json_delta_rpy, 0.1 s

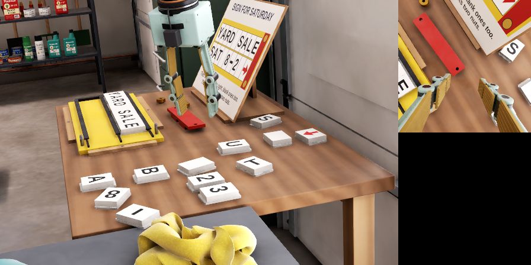R 898 25 77, 11 14 -98, 76 -65 -1, 69. Camera 587 -1341 456, 21 93 -30, 96 -25 -9

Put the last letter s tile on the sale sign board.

{"arm": {"position": {"x": 18.1, "y": -2.3, "z": -0.1}, "rotation": {"roll": 1.4, "pitch": -0.9, "yaw": 6.3}}}
